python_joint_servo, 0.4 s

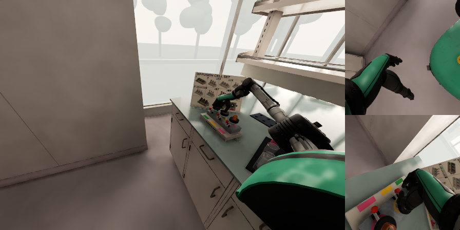R joints 54 70 -22 46 90 -77 -53, 489 -650 973, 0 0 -100, 95 31 0, 4, tips 18 33 107, 19 59 108, 6 44 74, -10 40 66, -22 39 60. L joints -26 10 1 62 3 -1 -4, 131 312 419, -13 16 -98, -99 7 14, 96, tips 15 12 123, 21 -106 124, 4 -106 125, -13 -107 122, -28 -104 102. Torso joints 264. Base. Head -32 28. Camera 124 -48 1338, 70 -47 -55, -53 -85 5
right.servo_j([0.939, 1.217, -0.384, 0.805, 1.571, -1.342, -0.933])
right.gripper.move(0.004)
right.move_thumb(0.018, 0.033, 0.107)
right.move_index(0.019, 0.059, 0.108)
right.move_middle(0.006, 0.044, 0.074)
right.move_ring(-0.010, 0.040, 0.066)
right.move_little(-0.022, 0.039, 0.060)
left.servo_j([-0.447, 0.166, 0.011, 1.075, 0.061, -0.018, -0.072])
left.gripper.move(0.096)
left.move_thumb(0.015, 0.012, 0.123)
left.move_index(0.021, -0.106, 0.124)
left.move_middle(0.004, -0.106, 0.125)
left.move_ring(-0.013, -0.107, 0.122)
left.move_little(-0.028, -0.104, 0.102)
torso.move(0.264)
base.move(0.000, 0.000, 0.000)
head.move(-0.558, 0.490)

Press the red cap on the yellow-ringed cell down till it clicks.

right.gripper.move(0.001)
right.move_thumb(0.018, 0.036, 0.107)
right.move_index(0.019, 0.051, 0.107)
right.move_ring(-0.010, 0.041, 0.065)
